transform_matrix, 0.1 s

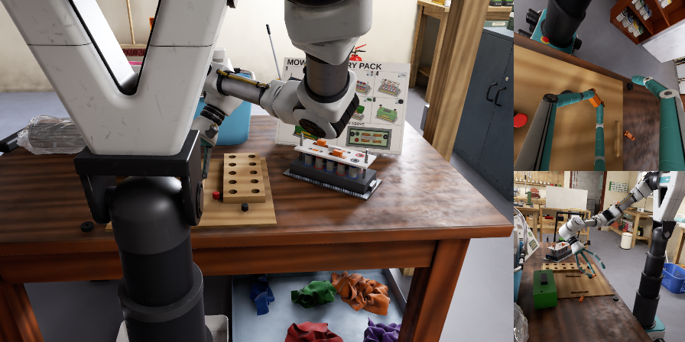R 431 89 64, -52 47 -71, 31 88 36, 64, tips 0 -18 200, 68 40 201, -16 10 201. Base. Camera -447 -154 596, 88 2 -47, 3 -100 0
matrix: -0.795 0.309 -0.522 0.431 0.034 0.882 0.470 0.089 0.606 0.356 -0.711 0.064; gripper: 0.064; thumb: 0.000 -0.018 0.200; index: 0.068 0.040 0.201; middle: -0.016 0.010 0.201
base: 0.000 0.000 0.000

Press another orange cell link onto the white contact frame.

matrix: -0.892 0.227 -0.390 0.460 0.086 0.934 0.347 0.013 0.443 0.277 -0.853 0.079; gripper: 0.049; thumb: 0.000 -0.011 0.198; index: 0.068 0.039 0.201; middle: -0.009 0.001 0.197
